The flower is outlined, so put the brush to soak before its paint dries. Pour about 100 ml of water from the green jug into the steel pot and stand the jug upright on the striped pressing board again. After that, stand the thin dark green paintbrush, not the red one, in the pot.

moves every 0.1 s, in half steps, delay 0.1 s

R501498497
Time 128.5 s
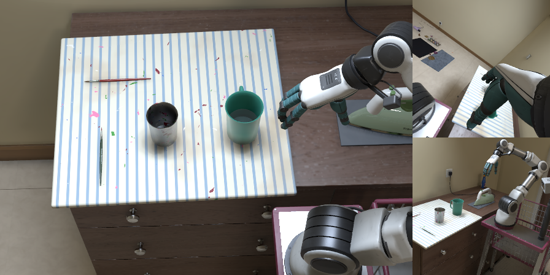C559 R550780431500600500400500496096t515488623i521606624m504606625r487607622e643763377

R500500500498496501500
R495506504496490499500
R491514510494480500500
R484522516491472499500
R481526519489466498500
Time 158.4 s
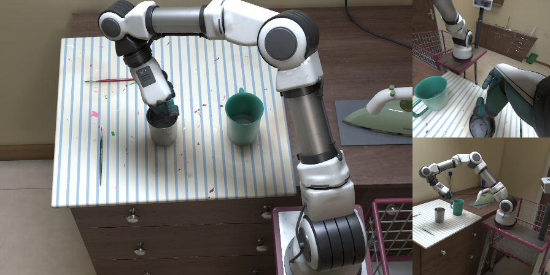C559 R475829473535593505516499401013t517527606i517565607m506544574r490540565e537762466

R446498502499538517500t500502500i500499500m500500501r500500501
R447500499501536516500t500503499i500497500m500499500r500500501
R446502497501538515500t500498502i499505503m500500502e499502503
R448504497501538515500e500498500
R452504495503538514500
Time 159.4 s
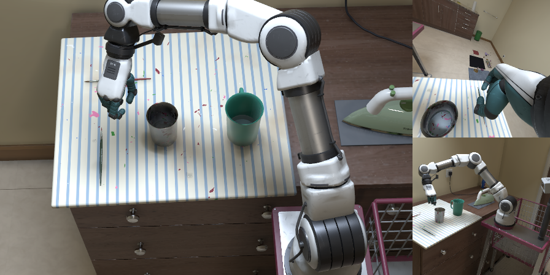C559 R449834472512599493453499412009t517530606i518564607m506543574r490540566e538762467

R466524482505538509500
R472530480507540508500
R475534477506540506500
R480540471506540504500
R483546468503540503500
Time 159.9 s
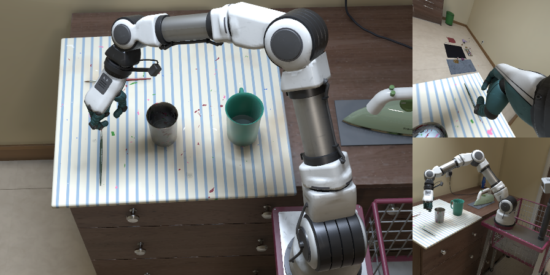C559 R440842467504600495425500433009t517530606i518564607m506543574r490540566e540757463

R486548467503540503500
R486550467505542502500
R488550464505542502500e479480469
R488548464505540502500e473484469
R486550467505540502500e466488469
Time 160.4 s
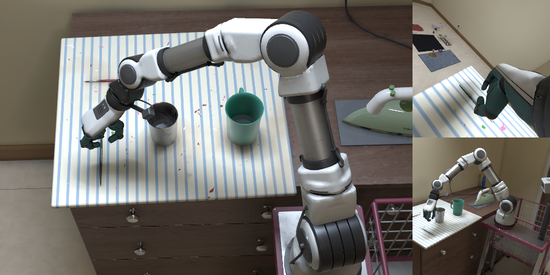C559 R436856459501600497407500465009t517530606i518564607m506543574r490540566e538752457

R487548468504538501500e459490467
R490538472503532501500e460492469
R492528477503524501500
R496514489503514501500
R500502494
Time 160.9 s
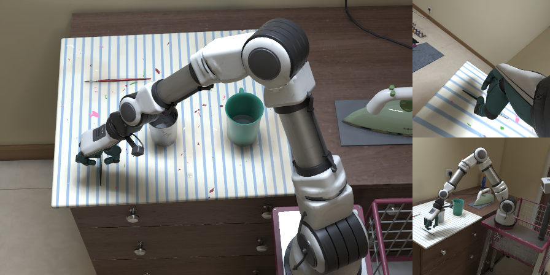C559 R432867453500600500400500492009t517530606i518564607m506543574r490540566e529750449

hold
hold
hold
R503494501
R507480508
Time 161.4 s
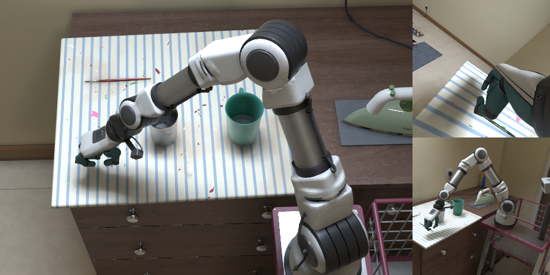C559 R432867453500600500400500493009t517530606i518564607m506543574r490540566e528750448

R513468521500502500500
R522472541500504500500
R530488555500506500500
R528512550
R517526532
